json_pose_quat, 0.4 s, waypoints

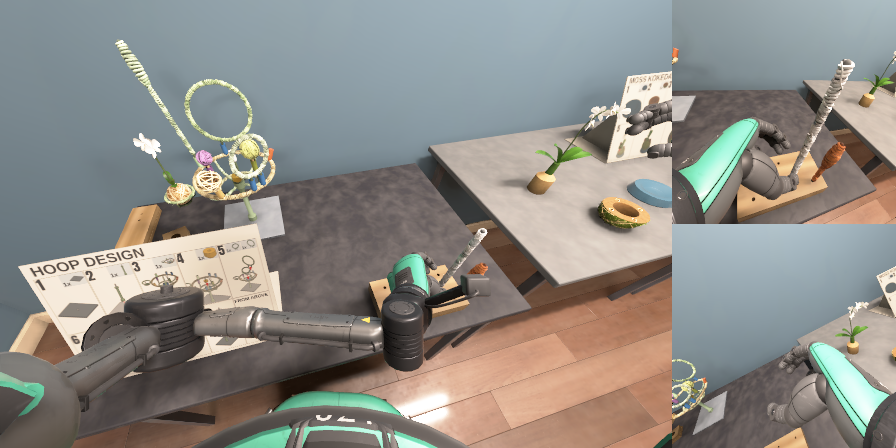R 408 -380 486, 29 79 -54, 94 -34 0, 53, tips 15 13 124, 24 81 125, 7 81 125, -10 40 66, -21 39 59. L 352 -184 201, 22 -67 -71, -96 -29 -3, 37, tips 15 -21 125, 24 -73 125, 6 -73 125, -10 -40 66, -21 -39 59. Base. Head 3 45. Camera 109 4 639, 66 3 -75, 4 -100 0
{"right": {"position": [0.408, -0.380, 0.486], "rotation": [0.275, -0.717, -0.503, -0.396], "gripper": 0.053, "thumb": [0.015, 0.013, 0.124], "index": [0.024, 0.081, 0.125], "middle": [0.007, 0.081, 0.125], "ring": [-0.010, 0.040, 0.066], "little": [-0.021, 0.039, 0.059]}, "left": {"position": [0.352, -0.184, 0.201], "rotation": [0.217, 0.738, -0.557, 0.314], "gripper": 0.037, "thumb": [0.015, -0.021, 0.125], "index": [0.024, -0.073, 0.125], "middle": [0.006, -0.073, 0.125], "ring": [-0.010, -0.040, 0.066], "little": [-0.021, -0.039, 0.059]}, "base": [0.000, 0.000, 0.000], "head": [0.044, 0.784]}

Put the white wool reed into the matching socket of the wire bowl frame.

{"right": {"middle": [0.007, 0.082, 0.125]}, "left": {"position": [0.361, -0.208, 0.179], "rotation": [0.215, 0.736, -0.558, 0.316], "gripper": 0.027, "thumb": [0.016, -0.031, 0.123], "index": [0.024, -0.067, 0.125], "middle": [0.006, -0.068, 0.125], "ring": [-0.010, -0.040, 0.065], "little": [-0.021, -0.039, 0.060]}, "head": [0.045, 0.782]}
